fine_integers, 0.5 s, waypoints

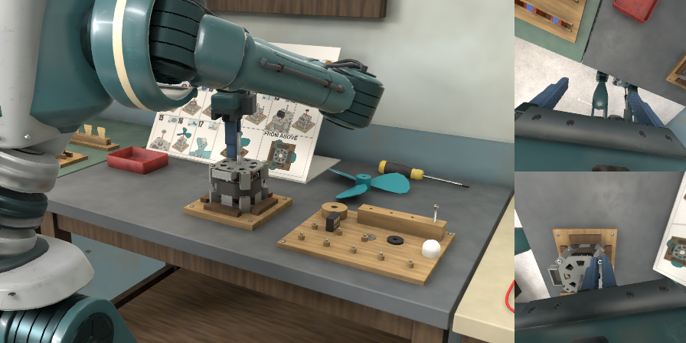R 419 -160 106, 1 -2 -100, 100 5 0, 7. L 320 200 245, 0 0 -100, 0 -100 0, 110. Base. Camera -601 -594 435, 89 33 -32, 35 -93 1
41904,-16047,10598,21515,22693,-112,734,31988,19993,24463,-31414,-4,1,11000,0,0,0

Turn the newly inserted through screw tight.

41857,-15967,10622,16739,26520,-149,2284,31980,19988,24471,-31417,-2,-7,11000,-1,-2,1
